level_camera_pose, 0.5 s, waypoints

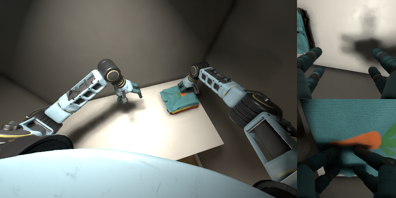R 245 647 454, -5 99 16, -95 0 -30, 23, tips 18 -20 131, 19 19 131, -19 20 131, -19 -19 131. L -92 537 322, 25 97 7, -93 26 -26, 79, tips 19 48 132, 19 -47 132, -19 -47 132, -19 48 131. Base. Camera 718, 0 87 50, 100 0 0
R561662363495599516405500470023t500500500i500500500m500500500r500500500 L477634331525597507407526474079t500500500i500500500m500500500r500500500 B500500500

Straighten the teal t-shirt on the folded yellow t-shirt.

R561662364495599516405500470028t501499500i500504501r500499501
